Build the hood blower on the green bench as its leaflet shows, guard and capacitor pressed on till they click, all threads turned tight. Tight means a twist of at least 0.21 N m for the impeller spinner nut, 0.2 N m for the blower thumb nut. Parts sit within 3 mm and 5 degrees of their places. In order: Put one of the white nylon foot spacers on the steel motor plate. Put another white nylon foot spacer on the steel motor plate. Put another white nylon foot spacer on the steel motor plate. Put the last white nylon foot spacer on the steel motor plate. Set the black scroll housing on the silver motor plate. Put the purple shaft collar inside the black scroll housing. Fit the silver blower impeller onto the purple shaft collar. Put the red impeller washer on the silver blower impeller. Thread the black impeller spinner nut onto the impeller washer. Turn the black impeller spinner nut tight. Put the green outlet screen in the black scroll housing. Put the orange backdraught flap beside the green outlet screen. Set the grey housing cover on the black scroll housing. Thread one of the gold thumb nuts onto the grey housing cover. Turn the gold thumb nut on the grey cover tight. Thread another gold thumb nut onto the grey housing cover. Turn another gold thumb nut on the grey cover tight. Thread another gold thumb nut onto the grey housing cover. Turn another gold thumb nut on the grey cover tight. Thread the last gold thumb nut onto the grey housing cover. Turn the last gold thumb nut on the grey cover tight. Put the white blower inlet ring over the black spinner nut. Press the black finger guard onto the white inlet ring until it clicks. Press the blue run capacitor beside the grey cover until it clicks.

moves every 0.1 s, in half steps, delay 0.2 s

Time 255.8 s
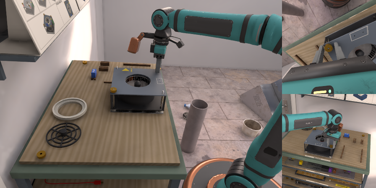C534 R530610469500600499502499400034

R502498499498370501500
R502498499500370500500
R502498499500370500500
R502498499500370500500
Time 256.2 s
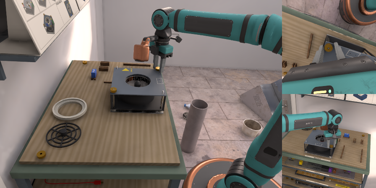C534 R530610470500600499566499425034

R502498499498378501500
R501498497498414501500
hold
R502496499500488500500
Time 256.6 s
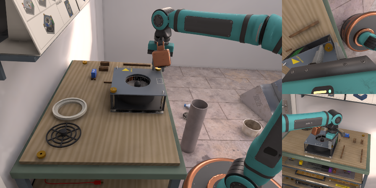C534 R530610470500600499600499494034

R502496499502500499485
hold
R503498498500500500500
hold
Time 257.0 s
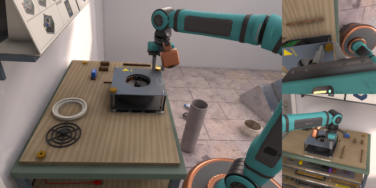C534 R530610470500600499599500513025

R503498498500500500492
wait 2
R503498498500538500500
R503498498500576500500
R503498498502604499500
